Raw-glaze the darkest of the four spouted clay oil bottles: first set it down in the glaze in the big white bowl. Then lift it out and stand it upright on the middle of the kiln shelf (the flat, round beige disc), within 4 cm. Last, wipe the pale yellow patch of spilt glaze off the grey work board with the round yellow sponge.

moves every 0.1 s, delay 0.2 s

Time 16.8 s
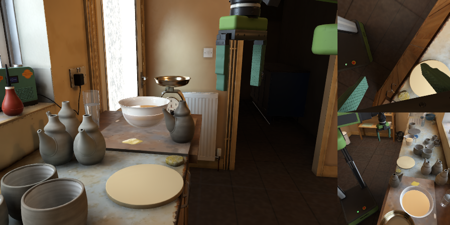C515 R542526397500600500419500442110e563459410

hold
R497500506500498501500
R492500515499494502500
R484500527498489503500
R478499539498484504500
R473499547498481506500
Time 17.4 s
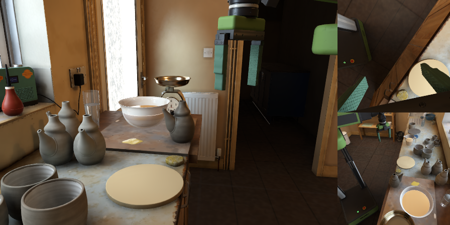C515 R540526400499600500421499438110e563459411

R472499553499480507500
R472499555499479507500
R474499557500479508500
R475498558500478508500
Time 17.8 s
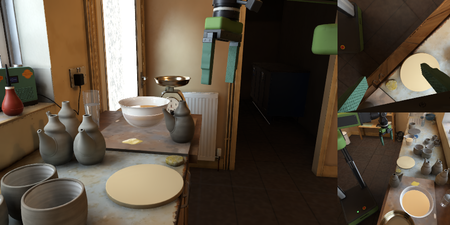C515 R532525416493600496437492423110e560458426

R478498559501479508500
R480497560502479508500
R482497560503479509500
R485497561503479509500
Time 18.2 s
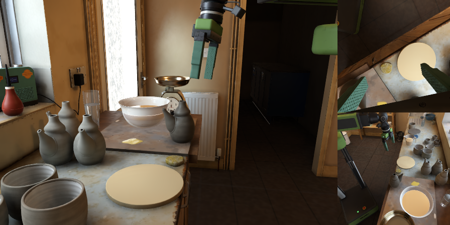C515 R523525435486599492459487410110e558459444

R487496561503479509500
R489496562504479509500
R491496562505479509500
R493495562506480509500
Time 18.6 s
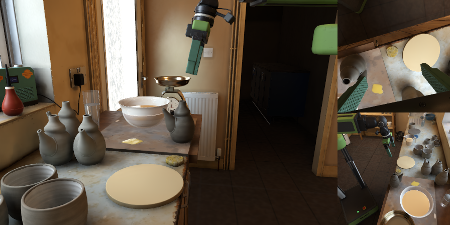C515 R518524456478597490484486402110e558459462

R495495563506480510500
R497495560506482509500
R499495555506483508500
R500496545505486507500
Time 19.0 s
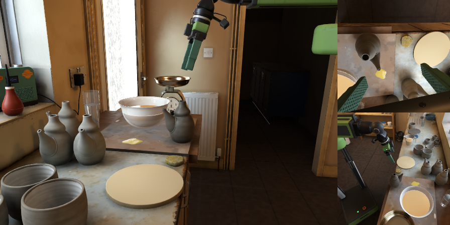C515 R516522477470595489510492401110e560458479

R500496536505489505500
R500498524503493504500
hold
R499500504501499501500
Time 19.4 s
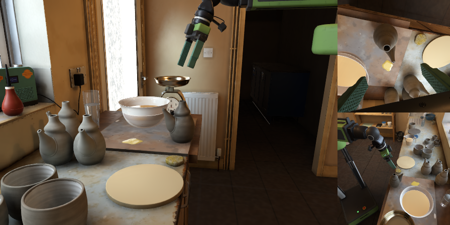C515 R516521492464593489526498404110e564459493

hold
R500500500
hold
hold
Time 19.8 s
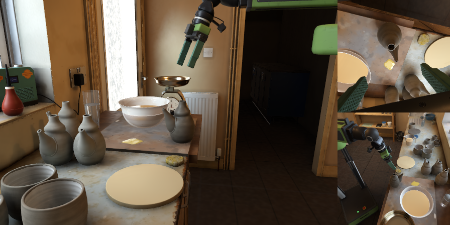C515 R516521494463592489528500404110e564459496

R500504500e499504500
R500511500e499511500
R500520500e499519500
R500528500e497525499
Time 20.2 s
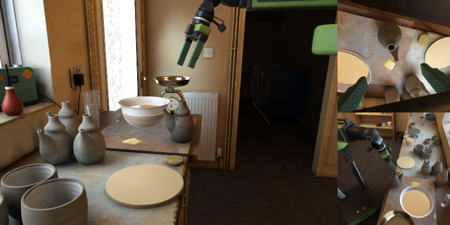C515 R516521494463592489528500404110e565459495

R500535500e495528499
R499535500e495529499
R499535500e496529499
R500534500e498528500
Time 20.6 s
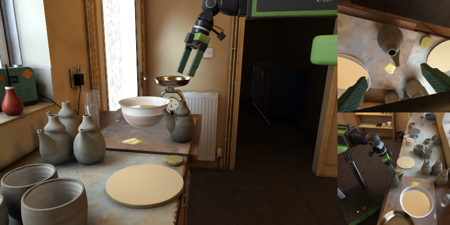C515 R516530494464593490528500404110e564466495

R500534500e499528500
R500534500e499528500
R500534500e499528500
R500532500e500528500
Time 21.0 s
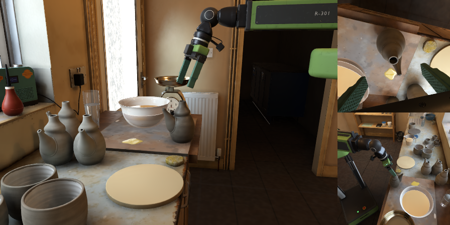C515 R516540494465593490528500404110e563476495

R500528500e504528501
R500520501e504522501
R500511501
hold
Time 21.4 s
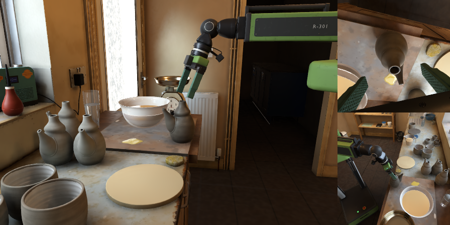C515 R516550494464593489528500404110e564486495

R500500500
hold
hold
R500502500
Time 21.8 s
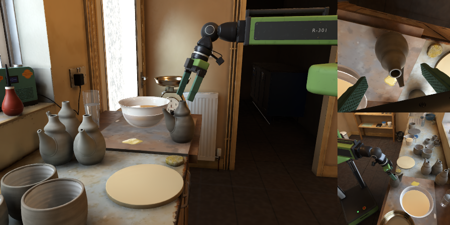C515 R516551494463592489528500404110e564489496

R500507500e500507500
R500516500e500516500
R500525500e498523500
R500532500e497528499
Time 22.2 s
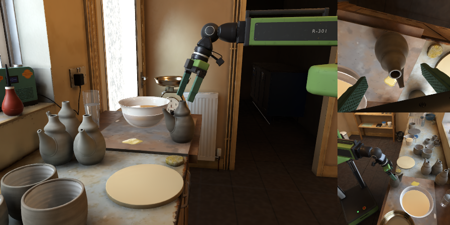C515 R516553494463592489528500404110e565490495

R500535500e496529499
R500534501e497529499
R500529501e501528500
R500520500e503521501
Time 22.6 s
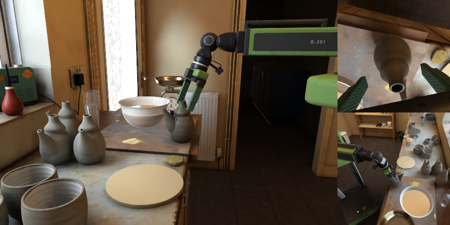C515 R516562494464593490528500404110e564499495

hold
hold
hold
hold
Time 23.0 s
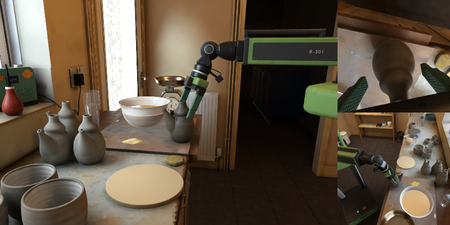C515 R516569494463592489528500404110e565507495

R499500500500500500478
R495499498
R492499496500500501460
R492499496500500501460
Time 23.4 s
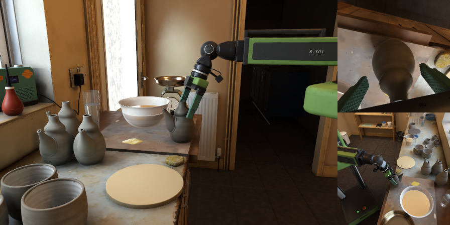C515 R515568494463592489528500404099e564507495

R496500498500500501460
R498500500500500500460
R497501499499500500490
R497501500499500500490
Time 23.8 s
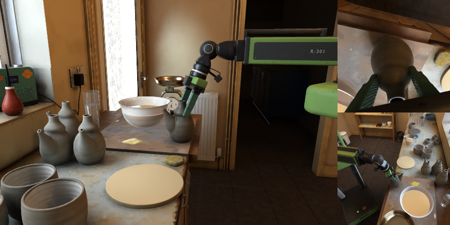C515 R514568493462592490528501404062e563506494

R497501500499500500490
hold
hold
hold
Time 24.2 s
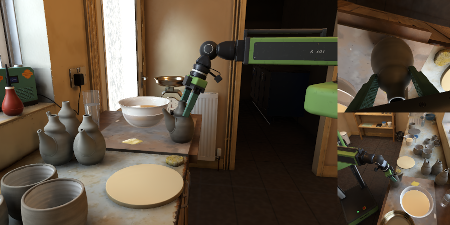C515 R514568493462592490528501404062e563507494

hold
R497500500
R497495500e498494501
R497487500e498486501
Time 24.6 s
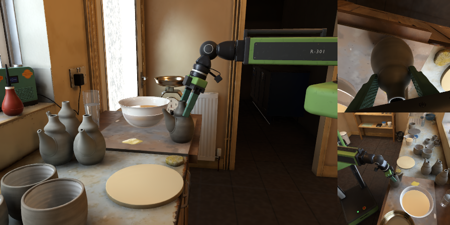C515 R514568493462592490528501404062e563507494

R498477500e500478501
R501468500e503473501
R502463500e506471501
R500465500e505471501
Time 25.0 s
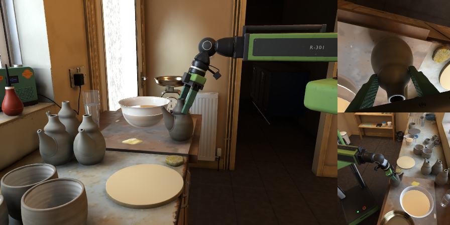C515 R513563493462592489528500404063e563503495

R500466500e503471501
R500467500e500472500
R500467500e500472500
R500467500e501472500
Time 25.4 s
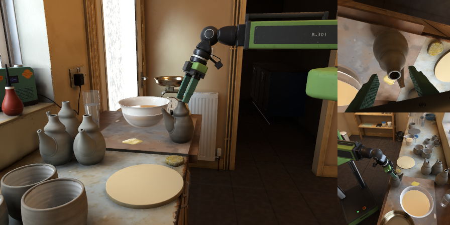C515 R513553493461591489528500404062e564493495

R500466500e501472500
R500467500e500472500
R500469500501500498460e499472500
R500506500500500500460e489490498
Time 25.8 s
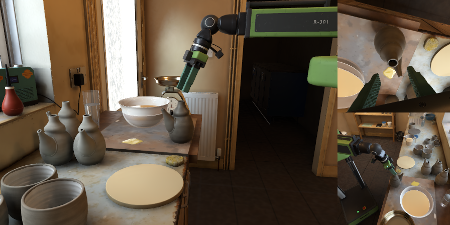C515 R513543493460591489528500404052e564483495

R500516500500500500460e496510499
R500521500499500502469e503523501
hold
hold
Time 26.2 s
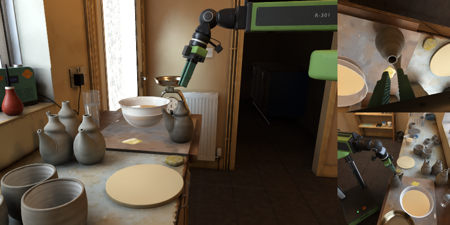C515 R513541493463592489528500404009e562478494

R500500500500500500540
R499499500500500500540
R499500500500500500540
R500500500500500500540
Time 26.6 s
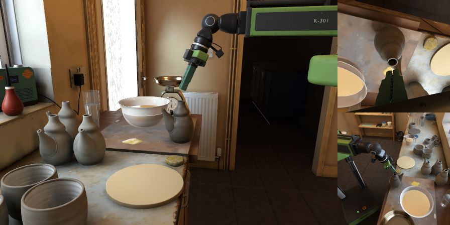C515 R513543493460591488528500404009e564482495

R500500500500500500540
R500500500500500500540
R500500500500500500540
R500500501500500500536
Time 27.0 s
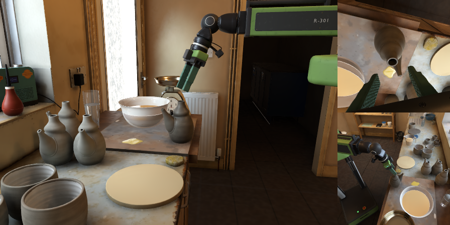C515 R513543493460591488528500404067e564482495

hold
hold
R500500500
hold
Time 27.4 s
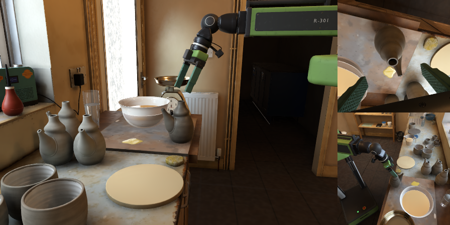C515 R513543493460591488528500404110e564482495

hold
R500501500
R500505500e500505500
R500513500e500513500
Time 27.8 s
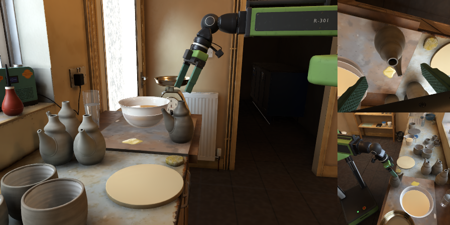C515 R513543493460591488528500404110e564482495

R500522500e499521500
R500531500e497527499
R500535500e495529499
R500535500e496529499
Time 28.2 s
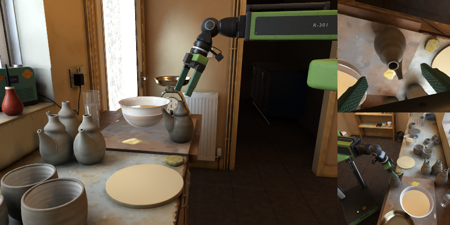C515 R513548493460591489528500404110e564485495

R500534500e497528499
R500534500e498528500
R500533500e499528500
R500530500e501528500
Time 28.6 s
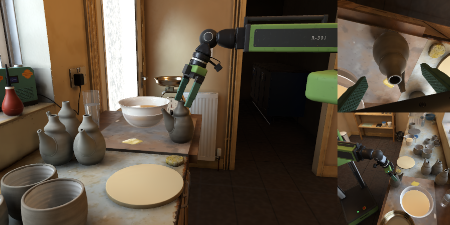C515 R513558493462592489528500404110e563495495

R500524501e504526501
R500515501e503517501
hold
hold
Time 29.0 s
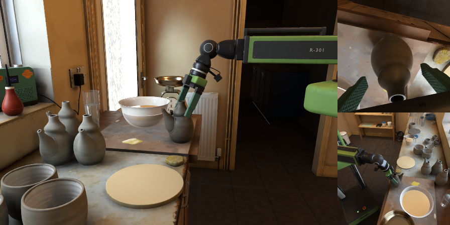C515 R513567493461591489528500404110e564505495

hold
R497500499500500500478
R495500498500500500460
R495500498500500500460
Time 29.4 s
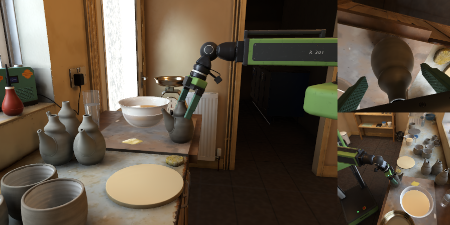C515 R513568493460591489528500404110e564507495

R497500499500500500460
R499500500500500500460
R500500500500500500460
R499502499500500499490
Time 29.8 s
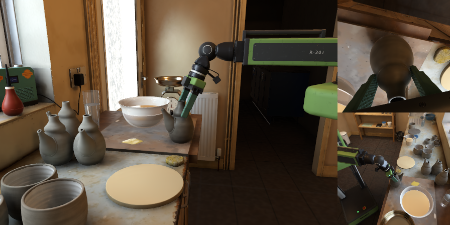C515 R512568493460591489528500404066e563507495

R498502499499500499490
R498502499499500499490
hold
hold
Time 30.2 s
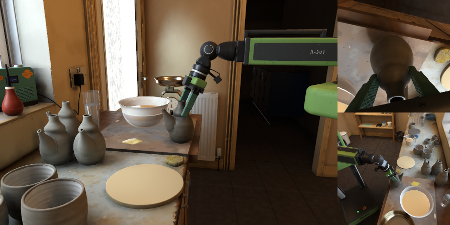C515 R513568493460591490528501404063e563507494

hold
hold
R498501500
R498496500e498494502
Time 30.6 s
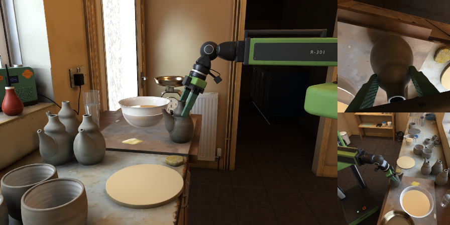C515 R513568493459591490528501404063e563507494

R498488499e498486501
R498478499e498478502
R500468500e501472502
R501461500e507471502
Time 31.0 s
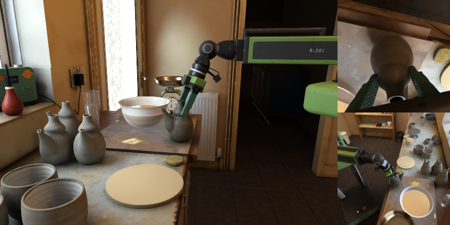C515 R512566492461591489528500404062e563506494

R500462500e507471502
R500465500e504471501
R501466500e501471501
R501466500e501471501
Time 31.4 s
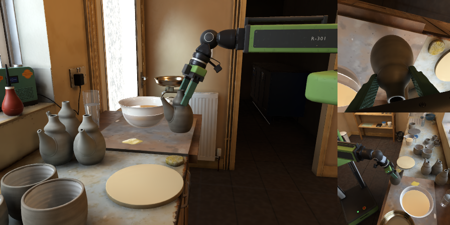C515 R512555492459590488528500404062e564496495

R500466500e501472501
R500466500e501472501
R500465500e501472501
R500467500e500472501
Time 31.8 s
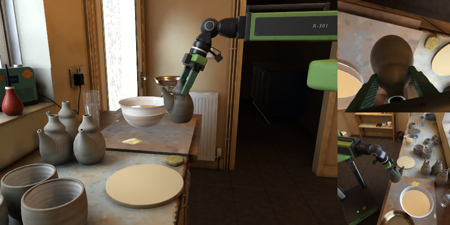C515 R512545492459590488528500404062e564486495

R500472500e497472500
R500480500e496479500
R500489500500500499500
hold
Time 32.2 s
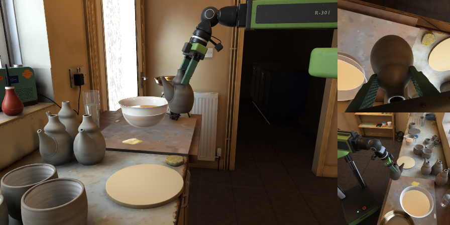C515 R512536492460591489528500404062e564476495

hold
R493500510500503501500
R484499521500507500500
R473499535500512500500
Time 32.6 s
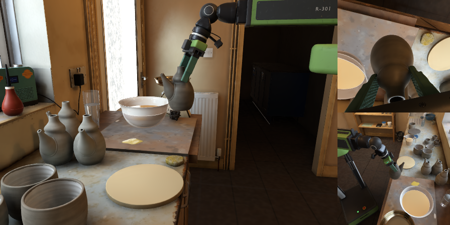C515 R512534492461591489528500404062e563473494

R465499544500515500500
R460500551500518501500
R458500554500519501500
R457500556500519501500
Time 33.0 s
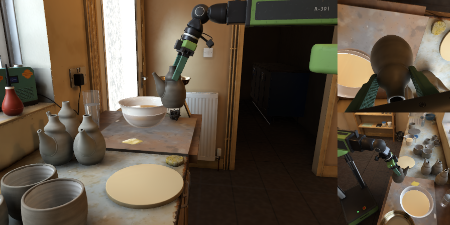C515 R503534504460591494514500401062e556473500

R457499556500519500500
R457499556501519500500
R458499555501520500500
R461499552501518501500
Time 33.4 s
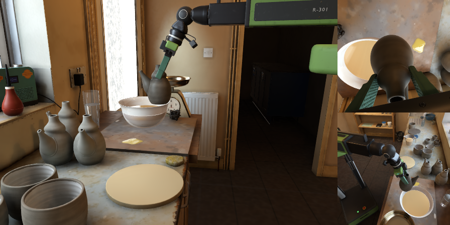C515 R488534523460591503492499400062e541473511

R465499547500516501500
R472499538500513501500
R479499528500510501500
R487499516
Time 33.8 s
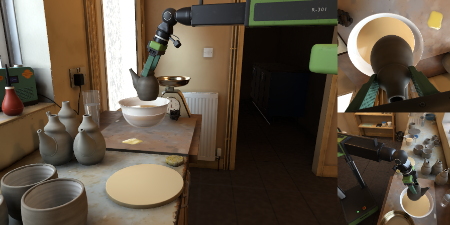C515 R475534540461592511472500404062e526473522

hold
hold
R501500500500501500500
hold
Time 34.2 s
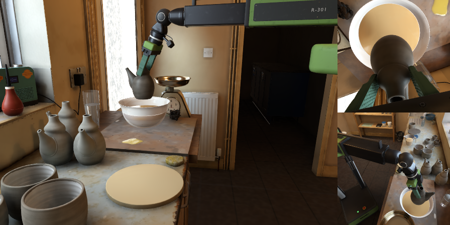C515 R470534545462591514465500406062e519473527

hold
R500499500
R500501500
R500506500e501508499
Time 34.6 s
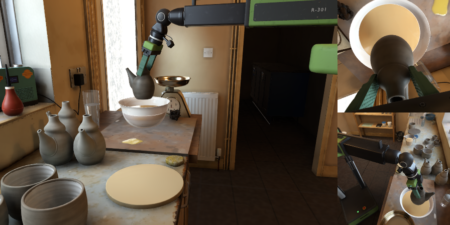C515 R471534545462592514464500407062e519473527

R500514500e501516499
R500523500e499522500
R500531500e497527501
R501534500e497529501
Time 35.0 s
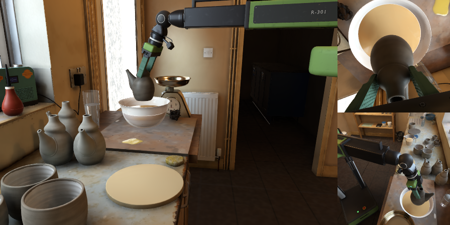C515 R471537545462592514464500407062e519475527

R501533500e498529500
R500533500501500502500e499528500
R500532500e500528500
R500531500e500528500
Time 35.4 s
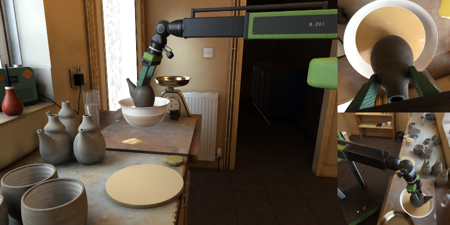C515 R471547545464592514464500407062e518484527

R500532500e500528500
R500532500e500528500
R500529500e502528499
R500523500e504525499
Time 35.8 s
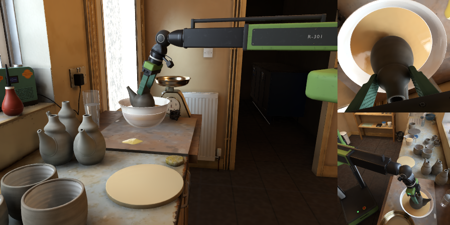C515 R471557545463592514464500407062e519494527

Re503515499
hold
hold
hold
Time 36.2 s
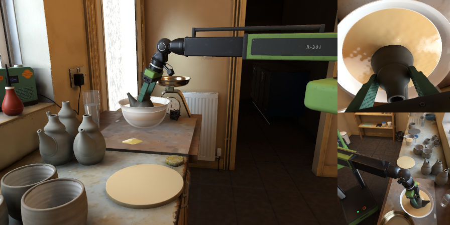C515 R471564545462591515464500407063e520503527

hold
R500501500
R500502500
R500503500
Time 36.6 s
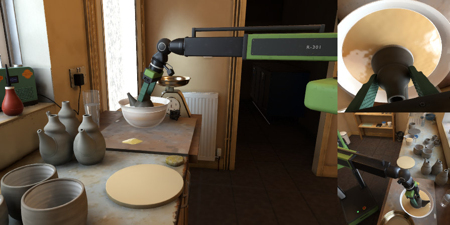C515 R471564545462591515464500407063e520503527

R500504500
R500505500
R500505500
R500506500
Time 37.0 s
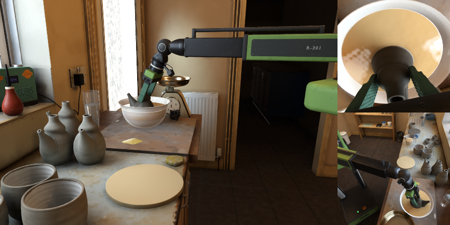C515 R471565545462591515464500407063e520504527

R499506500
R499507500
R499507501
R499499501e501499501
